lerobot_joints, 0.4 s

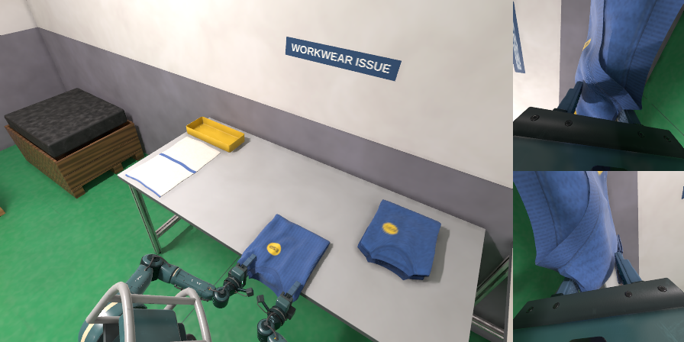R joints 56 35 -90 109 -26 -76 7, 564 -115 796, 99 -2 -15, 15 0 99, 58. L joints 55 33 -90 106 -28 -75 7, 567 100 791, 99 1 -13, -13 1 -99, 56. Torso joints 256. Base. Camera 6 -318 1923, 61 44 -66, 58 -81 0
{"right_j1.pos": 56.3, "right_j2.pos": 35.4, "right_j3.pos": -89.8, "right_j4.pos": 108.8, "right_j5.pos": -25.7, "right_j6.pos": -76.2, "right_j7.pos": 6.9, "right_grip.pos": 53, "left_j1.pos": 55.3, "left_j2.pos": 32.8, "left_j3.pos": -89.7, "left_j4.pos": 106.1, "left_j5.pos": -28.2, "left_j6.pos": -75.4, "left_j7.pos": 7.1, "left_grip.pos": 51, "t1.pos": 256.1, "forward.pos": 0.0, "left.pos": 0.0, "turn_left.pos": 0.0}

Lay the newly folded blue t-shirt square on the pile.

{"right_j1.pos": 56.7, "right_j2.pos": 36.0, "right_j3.pos": -89.2, "right_j4.pos": 110.9, "right_j5.pos": -23.8, "right_j6.pos": -77.2, "right_j7.pos": 5.2, "right_grip.pos": 50, "left_j1.pos": 55.7, "left_j2.pos": 33.4, "left_j3.pos": -89.2, "left_j4.pos": 108.3, "left_j5.pos": -26.3, "left_j6.pos": -76.5, "left_j7.pos": 5.2, "left_grip.pos": 48, "t1.pos": 256.1, "forward.pos": 0.2, "left.pos": 0.0, "turn_left.pos": 0.0}
